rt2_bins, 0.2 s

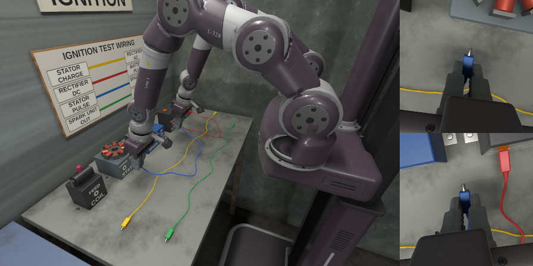R 519 -88 77, 26 0 -96, -1 -100 -1, 12. L 518 205 77, 25 0 -97, 0 -100 0, 12. Base. Camera 120 619 535, 32 -79 -53, -92 -39 1

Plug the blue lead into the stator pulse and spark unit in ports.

0 130 133 125 128 128 128 255 130 123 126 128 128 128 255 128 128 128
